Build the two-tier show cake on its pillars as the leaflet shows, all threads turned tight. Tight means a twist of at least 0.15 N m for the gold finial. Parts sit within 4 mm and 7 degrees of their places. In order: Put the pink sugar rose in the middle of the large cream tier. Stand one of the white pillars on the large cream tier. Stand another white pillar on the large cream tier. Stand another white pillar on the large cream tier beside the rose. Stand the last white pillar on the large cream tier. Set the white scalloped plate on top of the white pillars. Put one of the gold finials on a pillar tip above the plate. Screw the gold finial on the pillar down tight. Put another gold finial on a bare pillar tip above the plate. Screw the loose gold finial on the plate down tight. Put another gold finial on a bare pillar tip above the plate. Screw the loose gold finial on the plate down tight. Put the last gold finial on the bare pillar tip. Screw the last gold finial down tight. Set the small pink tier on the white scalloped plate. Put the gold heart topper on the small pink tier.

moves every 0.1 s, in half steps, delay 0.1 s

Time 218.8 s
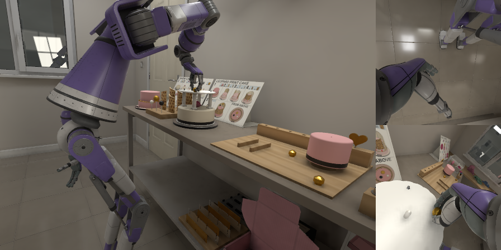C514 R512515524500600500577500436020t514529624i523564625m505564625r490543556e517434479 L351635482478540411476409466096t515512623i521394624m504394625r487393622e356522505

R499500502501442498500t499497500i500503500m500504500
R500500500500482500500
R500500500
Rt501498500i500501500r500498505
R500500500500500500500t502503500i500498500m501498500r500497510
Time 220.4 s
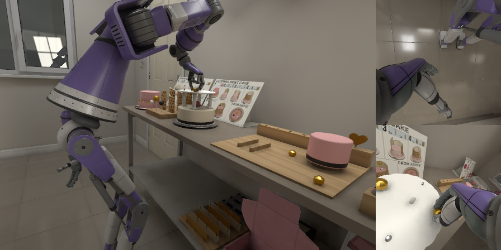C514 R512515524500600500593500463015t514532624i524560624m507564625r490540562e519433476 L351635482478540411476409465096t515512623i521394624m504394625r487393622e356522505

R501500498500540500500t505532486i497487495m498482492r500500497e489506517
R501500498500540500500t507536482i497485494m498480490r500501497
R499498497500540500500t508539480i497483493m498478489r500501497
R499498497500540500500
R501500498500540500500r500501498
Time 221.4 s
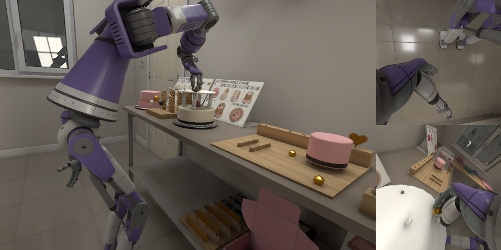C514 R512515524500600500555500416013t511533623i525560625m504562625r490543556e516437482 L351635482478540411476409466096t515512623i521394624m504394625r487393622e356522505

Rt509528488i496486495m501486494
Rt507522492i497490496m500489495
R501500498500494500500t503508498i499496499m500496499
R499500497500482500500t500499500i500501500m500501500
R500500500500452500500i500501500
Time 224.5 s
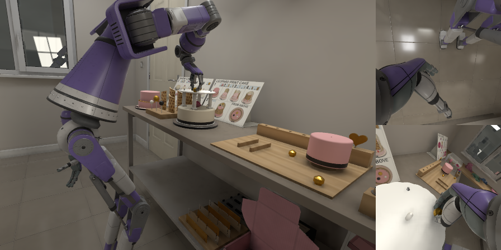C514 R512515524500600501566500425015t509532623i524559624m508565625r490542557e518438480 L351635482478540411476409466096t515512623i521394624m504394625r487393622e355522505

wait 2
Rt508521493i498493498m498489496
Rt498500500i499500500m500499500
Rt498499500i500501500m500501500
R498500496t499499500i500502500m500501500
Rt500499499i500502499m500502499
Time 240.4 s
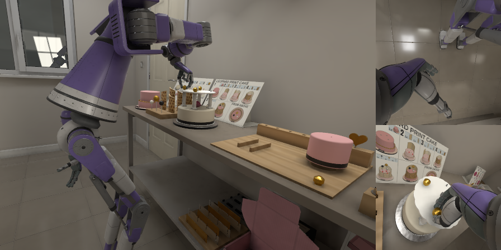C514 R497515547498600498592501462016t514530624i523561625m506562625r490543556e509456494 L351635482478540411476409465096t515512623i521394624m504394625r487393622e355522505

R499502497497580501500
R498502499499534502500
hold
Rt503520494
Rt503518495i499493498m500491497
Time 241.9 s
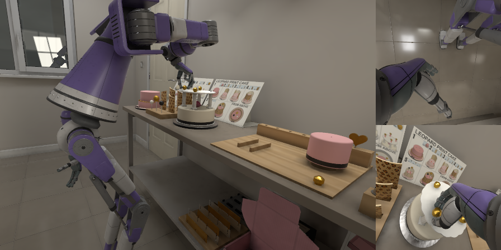C514 R497515547501600497594501535027t514525623i524567625m506567625r490543556e521454482 L351635482478540411476409465096t515512623i521394624m504394625r487393622e355522505

R500500500502384501500i500502500r500499505
R500500500501384503500r500499506
R501502498501394503500r500499505e533506431
R503498499501408503500r500499504
R502498501501416503500
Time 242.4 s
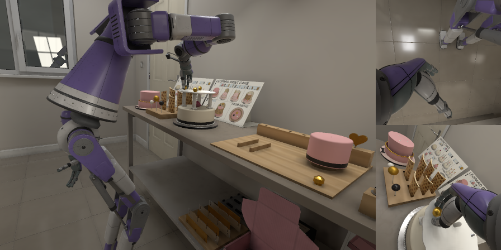C514 R497515546503600499516501599029t515525624i524569625m506569625r490540564e533453461 L351635482478540411476409465096t515512623i521394624m504394625r487393622e355522505

R501496503501420503500
R502500501501422503500
R502500501499420502500e498566511
R502500501499410502500e487596532
R502502501499400502500
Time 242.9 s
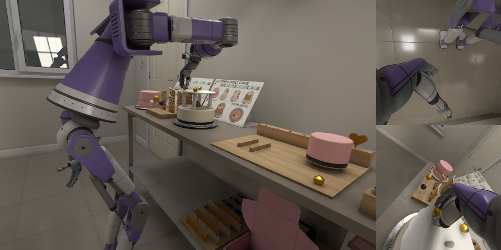C514 R497514546502600500445501584029t515525624i524569625m506569625r490540566e535460458 L351635482478540411476409465096t515512623i521394624m504394625r487393622e355522505

R500504500499394502500
R499498502500386500500
R497498501500418500500
R497498501500462500500
R501500498
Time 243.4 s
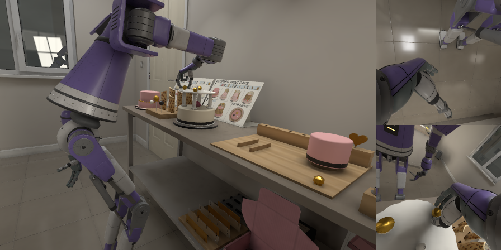C514 R497514547499600500400499509029t515525624i524569625m506569625r490540566e526471475 L351635482478540411476409466096t515512623i521394624m504394625r487393622e356522505

hold
hold
hold
R502500501
hold
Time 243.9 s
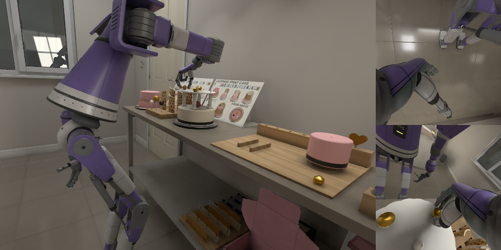C514 R497514546500600500400500506029t515525624i524569625m506569625r490540566e525471476 L351635482478540411476409465096t515512623i521394624m504394625r487393622e356522505

R502502501
hold
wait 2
Rt500504500i500498500m500496500
Rt500505500i500497500m500495500
Rt500505500i500497500m500495500
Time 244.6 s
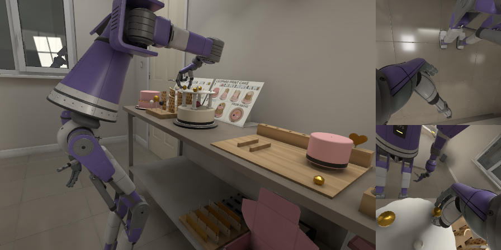C514 R497515546500600500400500506026t515526624i524568625m506567625r490540566e525471477 L351635482478540411476409465096t515512623i521394624m504394625r487393622e356522505

Rt500504500i500497500m500496500
Rt500499500i500497501m500499500
Ri500497501
Rt501510497i499497499m500494498
Rt503525491i498490496m500487494r500501498
R500500500501514498500t503530488i498488495m499485493r500500497
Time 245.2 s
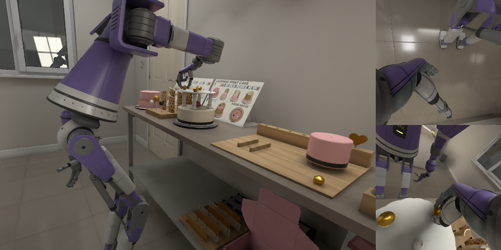C514 R497515546500600500400500506018t515530624i523564625m506563625r490540566e525471477 L351635482478540411476409465096t515512623i521394624m504394625r487393622e356522505

R500500500499558497500t502522492i499491497m499489495r500500497e533498450
R500498500500596500500r500500497
R501498498502606501500t502522493i499490497m500489496r500500497
R500498500502606501500t502525491i498489496m500487495r500500497e533470428
R500498500502598501500t503526490i498488496m500486494r500501497
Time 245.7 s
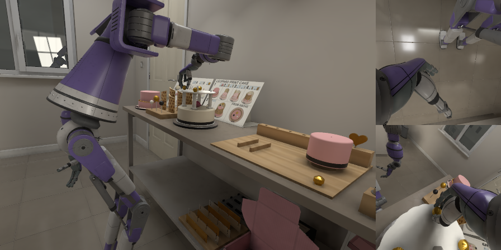C514 R497515546501600500432501574016t515532624i524563625m505562625r490540560e534468460 L351635482478540411476409465096t515512623i521394624m504394625r487393622e355522505

R500500500502590501500t502525490i498489496m500487494r500501497
R500500500500588500500t502521493i498491497m500489495e506480487
R499500502500592500500t501518494i498492498m500490496r500501498
R499500502502592501500t501517494m500491496
R499500502502598501500t501516495i499493498r500501499
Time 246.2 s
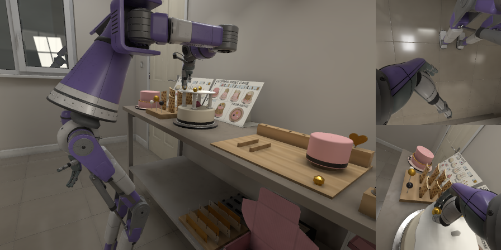C514 R497515546501600500500500600016t515532624i523564625m505562625r490542557e535463456 L351635482478540411476409465096t515512623i521394624m504394625r487393622e356522505

R501500503500610500500t501515495m500492497r500501499
R501500503500616500500e459498585
R501500503500620500500i499494498
R501500503498620499500t502517495e439478594
R502500501498620499500t502519494i499493498m500491496e430458591
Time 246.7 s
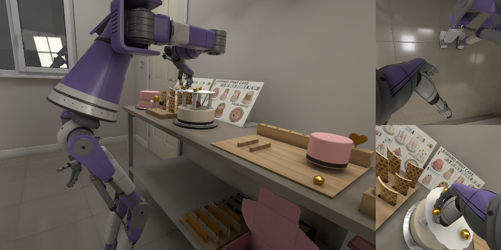C514 R497515546499600500585500553016t514531624i523563625m505562625r490543556e527464473 L351635482478540411476409465096t515512623i521394624m504394625r487393622e356522505

R502500501499620497500t503520493m500490496e430472579
R502500501498618499500e433492567
R500500500497618501500e435484556
R500500500498618499500e433468548
R500498500500588500500e451476533
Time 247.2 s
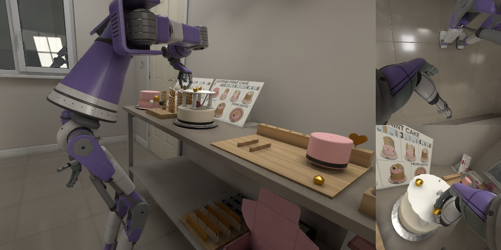C514 R497515547500600500586500449016t514531624i524563625m506562625r490543556e510458493 L351635482478540411476409465096t515512623i521394624m504394625r487393622e355522505

R502498501500542500500
Rt503518494
Rt503516495i499494498m500491496
Rt503517495
R500500500500496500500t501508498i499497499m500496498
R500500500500492500500t499500500i499500500m500500501
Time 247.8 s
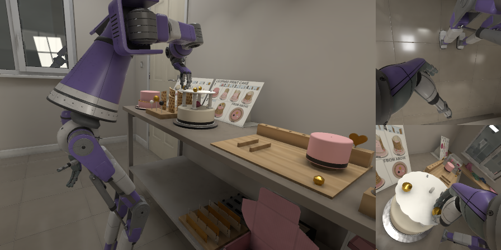C514 R497515547501600500568499427016t514531624i524563625m506562625r490543556e504455497 L351635482478540411476409465096t515512623i521394624m504394625r487393622e356522505

R500500500500462500500t500499500i500501500m500501500
R500500500499420502500t500499500i500502500m500502500e540494470
R501500498499392502500t500498500i500502500e558502456
R501500498500386500500t500497500i500503500m500503500e567514445
R500500500502386501500t500496500i500503500m500505500r500498504
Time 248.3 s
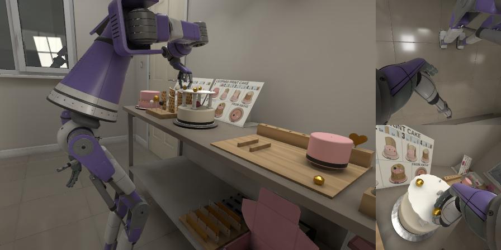C514 R497515547500600500595500470022t514528624i524565625m505565626r490543556e511454492 L351635482478540411476409466096t515512623i521394624m504394625r487393622e356522505

R500502500500384500500t501497500r500497506
R500498500500382500500i500502500r500498508
R499500497499382502500m501501499e559488412
R501500498499384502500r500500504
R501500498500384500500e544498414
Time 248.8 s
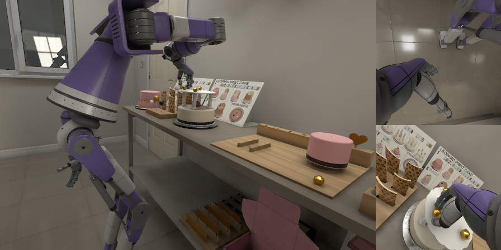C514 R497515546501600500572500569030t514524624i524569625m506570625r490540564e527453473 L351635482478540411476409466096t515512623i521394624m504394625r487393622e355522505

R500502500502392501500
R502500501501406503500r500500501
R502500501498418503500
R503500502499420502500
R503500502501422503500
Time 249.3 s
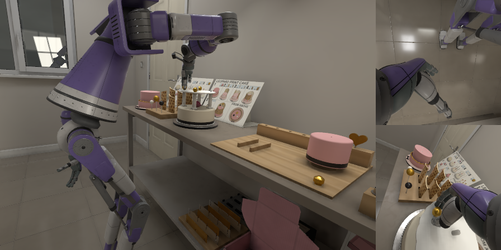C514 R497515546501600499488501599030t515524624i524569625m506570625r490540566e535453457 L351635482478540411476409465096t515512623i521394624m504394625r487393622e356522505

R501500503502422501500e500554512
R499500502500414500500e491584525
R500502500500402500500
R502502501500392500500
R499500502500388500500
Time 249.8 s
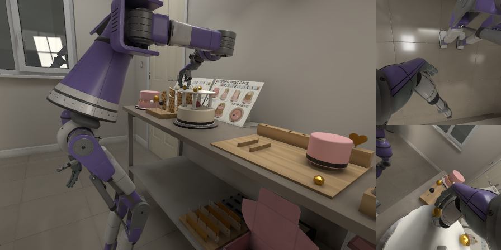C514 R497515546500600500416500554030t515524624i524569625m506570625r490540566e531470466 L351635482478540411476409465096t515512623i521394624m504394625r487393622e356522505

R497500501500408500500
R497500501500452500500
hold
hold
R503500499499500497500
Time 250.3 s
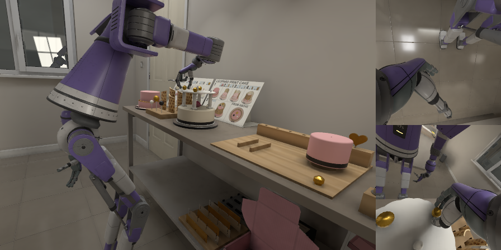C514 R497515547499600500400499506030t515524624i524569625m506570625r490540566e525471476 L351635482478540411476409465096t515512623i521394624m504394625r487393622e356522505

Rt500505500i500496500m500496500
hold
Ri500496500m500496500
Rt500504500i500496500m500496500
Rt501500500i500501500m500501500
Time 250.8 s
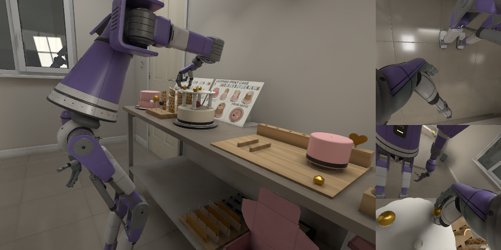C514 R497515546501600500400500505020t515529624i524564625m506565625r490540566e525470476 L351635482478540411476409465096t515512623i521394624m504394625r487393622e356522505

Rt502515495i499494498m499494497r500500498
Rt504530487i498486495m499487494r500500497
Rt505539481i497480493m499482492
R500498500500526500500t504536481r500500497
R500500500500572500500t504536481i497480492m500482492r500500497e539494437
R500500500500600500500t505535482
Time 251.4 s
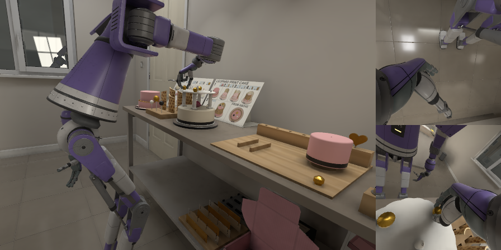C514 R497515547501600500401501513015t515533623i523564625m506563624r490540563e526471475 L351635482478540411476409466096t515512623i521394624m504394625r487393622e356522505

R500500500500606500500t504533485i498481493m499484493r500500497
R500500500502602501500t503530487i497484494m498486494
R500500500502594501500t503526489i497487495m498488495r500501497e521456452
R500500500502588501500t503521492i497489497m500490497
R499500502500586500500t502518494i499490497m500492497r500501498e504478490
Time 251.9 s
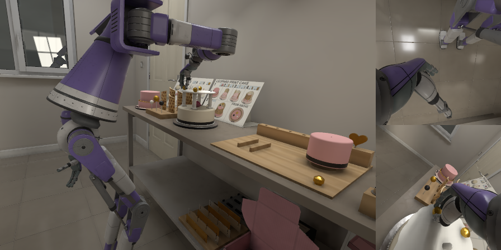C514 R497515546501600500448501586015t515533623i524563625m506563624r490541558e535464457 L351635482478540411476409465096t515512623i521394624m504394625r487393622e356522505

R501500503500588500500r500501499
R501500503500592500500t502517494i498491497r500501499
R501500503500598500500t503518494r500501499
R501500503500610500500t503520493i498490497m500491497r500501499e471498569
R501500503500620500500t503525491i498488496m500489496
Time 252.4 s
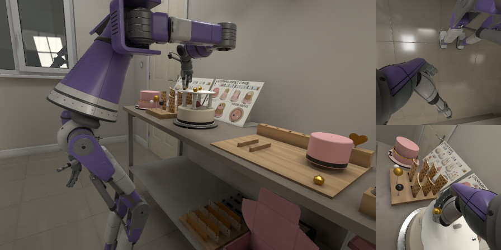C514 R497515546500600499527501596016t515532624i524563625m506563624r490542556e534461461 L351635482478540411476409465096t515512623i521394624m504394625r487393622e356522505

R502500501501620498500t503526490e448504592
R502502501501620498500t503525490e439488591
R502502501498618499500t504524491m499490496e433478585
R502500501498620499500
R502500501498620499500t504523492i498490497m500491496e430498567
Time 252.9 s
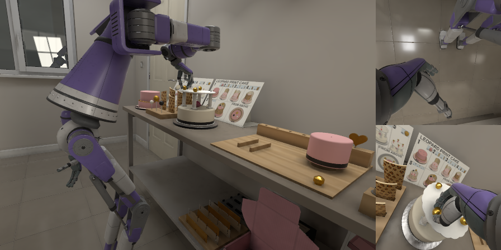C514 R497515546500600501598500521016t514532624i524563625m506563624r490543556e520459483 L351635482478540411476409465096t515512623i521394624m504394625r487393622e355522505

R500502500498618499500t504522492e433474555
R500502500500620500500t503521493i499491497m500492497e432460549
R500500500500584500500t503520493
R502500501500536500500e481492512
R501500498t503518494i498491497
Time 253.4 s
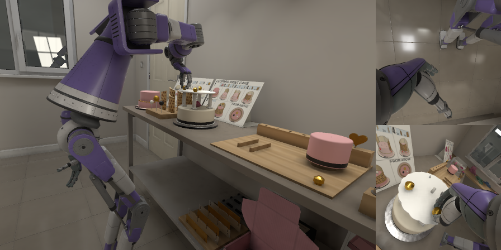C514 R497515547501600500568500427016t514532624i524563625m506563625r490543556e503455497 L351635482478540411476409465096t515512623i521394624m504394625r487393622e356522505

Rm500492497
hold
Rt503517494i498492497m500493497
R500500500500496500500t501508498i499496499m500497499
R500500500500488500500t500499500i501500500m499500500
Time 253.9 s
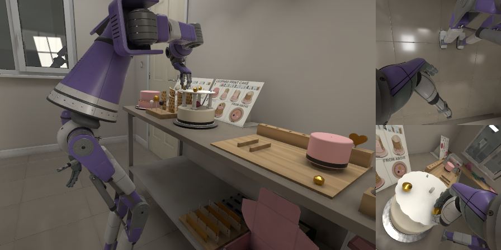C514 R497515547501600500568500426016t515532624i524563625m506563625r490543556e503454497 L351635482478540411476409466096t515512623i521394624m504394625r487393622e355522505

R501500498500456500500i500501500m500501500e521498485
R501502498500416500500t500499500i500502500m500502500e542498470
R500502500500392500500t500499500i500502500m500503500e555500457
R500500500500386500500t499497500i500504500m500504500e564510446
R500498500500386500500t499497500i500502500m500503500
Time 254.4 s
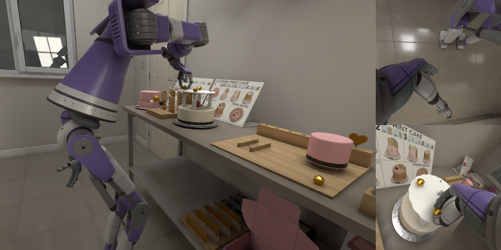C514 R497515547501600500596499473022t515529624i524565625m506566625r490543556e511454492 L350635482478540411476409466096t515512623i521394624m504394625r487393622e356522505

R501502498499386502500m500501500
R501498498499386502500t500498500i500501500r500499504
R501500498499382502500m500501500r500499505e560492410
R500500500500384500500r500499505
R500500500500384500500r500499505e543498416
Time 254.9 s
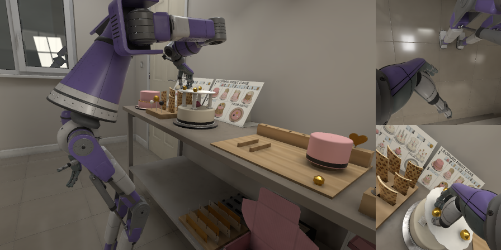C514 R497515546500600499571500570028t514525624i524568625m506568625r490542559e528453472 L351635482478540411476409466096t515512623i521394624m504394625r487393622e356522505

R500502500501394503500r500499505
R502500501501410503500r500499504
R502500501501418503500i500501500
R502500501501422503500
R503500502499424502500
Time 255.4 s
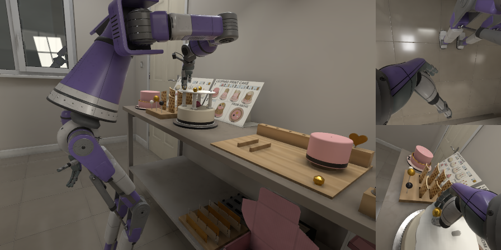C514 R497515546501600500486500599029t515525624i524569625m506569625r490540565e535453457 L351635482478540411476409465096t515512623i521394624m504394625r487393622e355522505

R501500503500420500500e499556513
R499500502500412500500e490584531
R500502500500402500500
R500502500500390500500
R500500500500386500500
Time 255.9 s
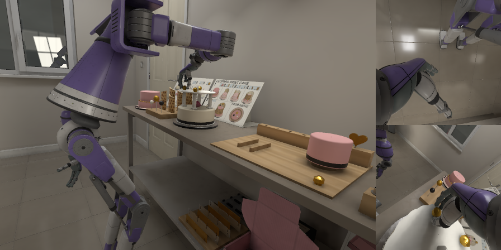C514 R497515546500600500421501561029t515525624i524570625m506569625r490540566e533468462 L351635482478540411476409465096t515512623i521394624m504394625r487393622e355522505

R499500502500414500500
R499498502500456500500
hold
R501500498
hold
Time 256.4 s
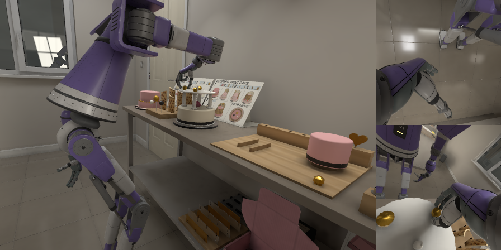C514 R497515547499600500400499505029t515525624i524570625m506569625r490540566e525471477 L351635482478540411476409465096t515512623i521394624m504394625r487393622e355522505

Rt500505500i500496500m500496500
hold
Ri500496500m500496500
Rt500499500i500496500m500496500
Rt501504499i500499500m500499500
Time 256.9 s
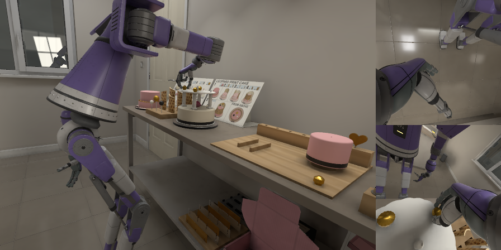C514 R497515546500600500400500505021t514528624i524564625m506564625r490540566e525471477 L351635482478540411476409465096t515512623i521394624m504394625r487393622e355522505

Rt502519494i499493498m500493497r500500498
Rt504532487i498486495m500487494r500500497
Rt504534485i497484494m500485493
R500500500500530500500t504534484i497482493m499483492r500500497e518494476
R500500500499576497500r500500497
R501500498501602498500t504533485
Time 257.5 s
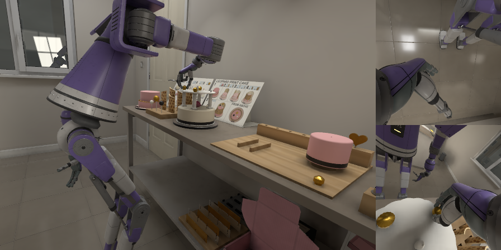C514 R497515547500600500401500514016t515532623i524563625m506563624r490540562e526470475 L351635482478540411476409466096t515512623i521394624m504394625r487393622e355522505

R501500498502604501500t504532486i497483494m500484493r500500497e540480421
R500500500502600501500t504529488i497485495m501486494
R499500502502594501500t504526490i498486496m501488495r500501497
R500500500502588501500t503523492i498489497m500489496
R500500500499586502500t503520493i498491497m499491497e503480492
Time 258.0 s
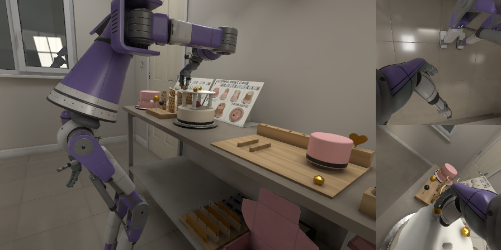C514 R497515546501600500450501586016t514532624i524563625m506563624r490541558e535463457 L351635482478540411476409465096t515512623i521394624m504394625r487393622e356522505

R500500500500590500500t503517494i498492497m500493497r500501499
R501502503500592500500t503513496i499494498m500494498
R501502503500602500500i499492498m500493497r500501499
R501500503500612500500t503518494i498491497m500491496e470500571
R501500503501618498500t503522493i498489497m500490496
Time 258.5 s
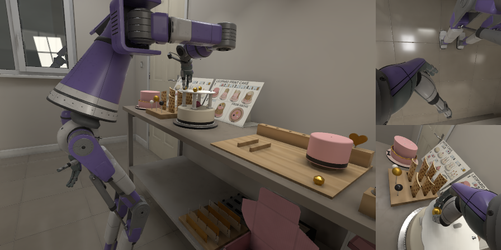C514 R497515546500600499540500592017t515531624i524563625m506563625r490543556e532461465 L351635482478540411476409465096t515512623i521394624m504394625r487393622e356522505

R501500503501618498500t503523492i498489496e449504590
R502502501500620500500t503524491m499490496e435484594
R502502501498620499500t504522492e431478584
R502500501498620499500i498491497m500491496
R502500501498618499500e434498565
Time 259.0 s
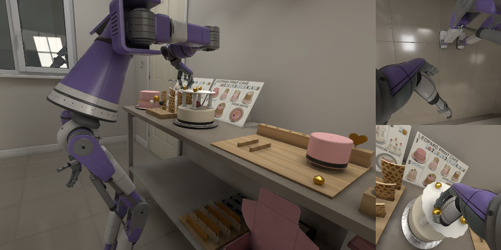C514 R497515547500600501600500507016t514531624i524563625m505563624r490543556e516460487 L351635482478540411476409465096t515512623i521394624m504394625r487393622e356522505

R500500500498618499500e432470557
R500500500498618499500t504521492e433462548
R500500500500582500500
R500500500500532500500
R501500498t504522492i498489496m499490496
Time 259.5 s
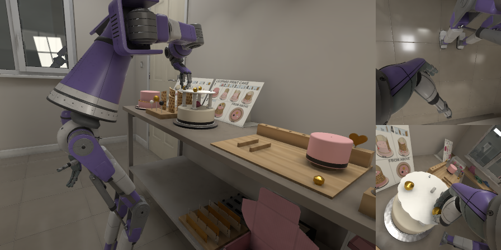C514 R497515547501600500568500427016t514532624i524563625m506563624r490543556e504456497 L351635482478540411476409466096t515512623i521394624m504394625r487393622e356522505

Rt504524491i498488496m499489495
Rt503521493i499490497m500490496
R501500498500494500500t501509498i499496499m500496499e501490498
R501500498500486500500t500499500i500501500m501500500
R500500500500452500500t500499500m500501500e522494483
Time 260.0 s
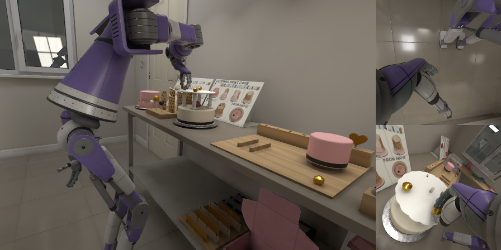C514 R497515547501600500569499427017t514531624i524563625m506563625r490543556e504455497 L351635482478540411476409466096t515512623i521394624m504394625r487393622e356522505

R500502500500412500500t500499500i500502500m500502500e543498468
R500500500502390501500t500499500i500502500m500503500e559502454
R501500498499384502500t500497500i500504500m500504500e569512442
R500500500500384500500t500497499i500502500m500503500
R500500500500384500500m500501500
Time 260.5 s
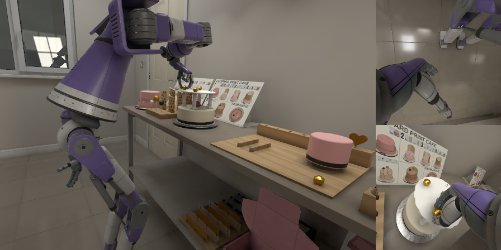C514 R497515546500600500600500495024t514528624i524567625m506567625r490543556e515455488 L351635482478540411476409465096t515512623i521394624m504394625r487393622e356522505

R500498500500384500500t500498500r500499503e559478419
R501500498499382502500i500501500m500501500r500498506
R501500498499384502500r500497506
R501502498499386502500r500499506e543502416
R500500500502396501500r500500504
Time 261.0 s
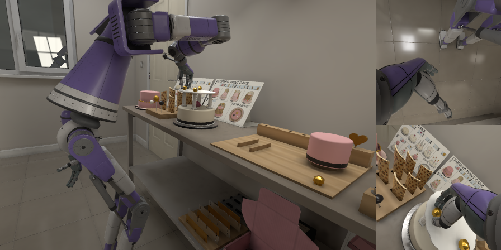C514 R497515546501600499552500585029t514525624i524568625m506569625r490540561e531453467 L351635482478540411476409465096t515512623i521394624m504394625r487393622e356522505

R502498501502408501500r500500503
R502502501499420502500r500500502
R503500502499422502500t501500500
R501500503501422503500
R501500503501420503500e499564513
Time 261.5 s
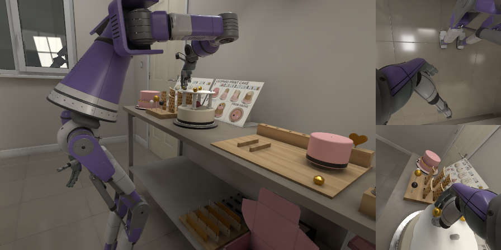C514 R497515546501600500465500594029t515525624i524569625m506569625r490540566e535456457 L351635482478540411476409465096t515512623i521394624m504394625r487393622e356522505

R502502501500410500500e489586533
R500502500500398500500
R500500500500392500500
R499498502500386500500
R497500501500416500500
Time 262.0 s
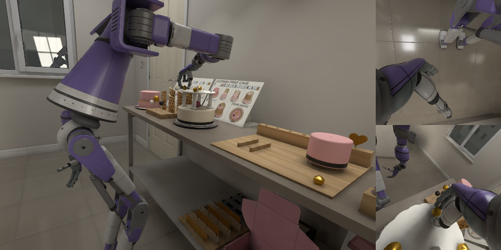C514 R498515546500600500409500542029t515525624i524569625m506569625r490540566e531470467 L351635482478540411476409465096t515512623i521394624m504394625r487393622e355522505

R497500501501462498500
R501500498499490497500
hold
hold
hold
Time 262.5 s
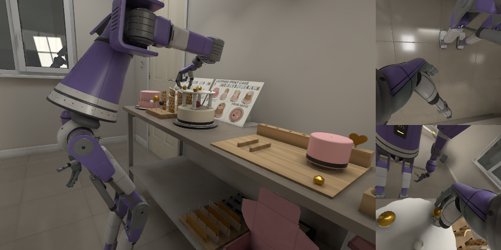C514 R497515546500600500400500505029t515525624i524569625m506569625r490540566e525470477 L351635482478540411476409465096t515512623i521394624m504394625r487393622e355522505

Rt500504500i500496500m500496500
hold
Ri500496500m500496500
Rt500503500i500496500m500496500
Rt500503500
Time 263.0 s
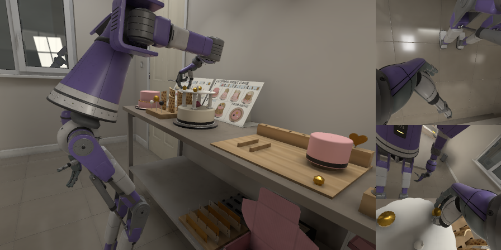C514 R497515546500600500400500505022t515528624i524565625m506565625r490540566e525470477 L351635482478540411476409465096t515512623i521394624m504394625r487393622e355522505

Rt500502500i499500500m500499500
Rt501518495i498493498m500493497r500500498
R502500501500502500500t503532486i498485494m499486493r500500497
R502500501500536500500t504536483i498482493m499483492e522496469
R500500500501582498500t504533485i498482493m499483492r500500497
R501500498501602498500t504531486m500484493r500500497
R501500498502606501500t504529487i496484494e539476423
